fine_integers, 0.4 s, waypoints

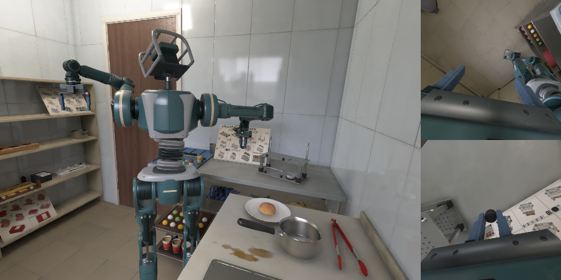R 325 -533 154, 0 -1 -100, 81 59 0, 25. L 154 472 425, 0 0 -100, 0 -100 0, 110. Base. Camera -1057 14 519, 95 -21 -22, -21 -98 3
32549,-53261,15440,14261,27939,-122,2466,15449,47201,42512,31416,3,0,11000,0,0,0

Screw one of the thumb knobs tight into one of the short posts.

21977,-59526,16903,20016,24205,-137,26,15420,47195,42520,31417,6,13,11000,-1,2,-2
